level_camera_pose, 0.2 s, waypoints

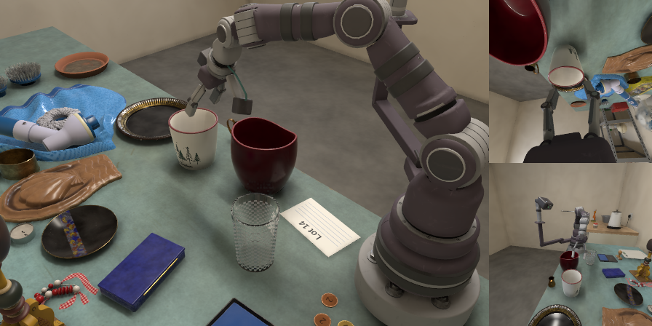R -79 375 685, -33 84 43, -73 7 -68, 45. Camera 550, -1 60 80, 100 1 0
R480594421467584543427507432045

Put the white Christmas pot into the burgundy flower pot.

R474601435464574557417504444045
